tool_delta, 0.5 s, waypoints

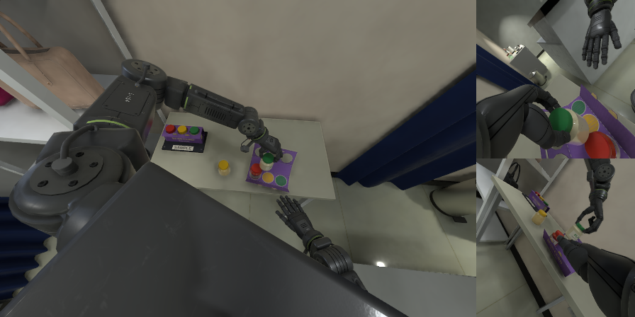R 185 653 95, -8 97 23, -35 -24 91, 25, tips 46 87 62, 22 121 81, 3 129 86, -15 122 82, -33 103 71. L 122 571 323, -1 100 0, -97 -1 23, 37, tips 12 -14 105, 20 -63 105, 5 -64 106, -8 -36 47, -18 -35 42. Base. Head 30 61. Camera 1490, 0 87 49, 100 0 0

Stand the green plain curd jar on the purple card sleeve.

R500500500500500500501t500499500i500500500m500500500r500500500l500500500 L512419506501500576485t503469490i498516496m500517495r500501500l500500500 B500500500
